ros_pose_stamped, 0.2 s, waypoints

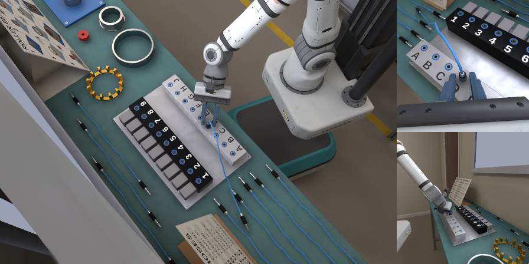R 479 95 71, 33 57 -75, 87 -50 0, 25. Base. Camera 719 547 1195, -16 -35 -92, -93 37 2
pose: {position: {x: 0.4786, y: 0.0950, z: 0.0710}, orientation: {x: -0.810, y: -0.469, z: -0.304, w: 0.176}}
gripper: {position: 0.0246}
base: {forward: 0.0000, left: 0.0000, turn_left: 0.000}

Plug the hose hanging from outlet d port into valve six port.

pose: {position: {x: 0.4704, y: 0.0851, z: 0.0869}, orientation: {x: -0.815, y: -0.463, z: -0.298, w: 0.180}}
